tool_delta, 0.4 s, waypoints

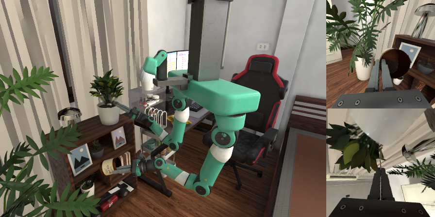R -299 431 1131, -86 -52 -2, -33 57 -75, 2. L -251 667 763, -99 16 -3, -7 -24 97, 5. Base. Camera 1368, 0 37 93, 100 -1 0

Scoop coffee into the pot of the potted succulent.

R498494503513503514498 L500500500500500500498 B500500500
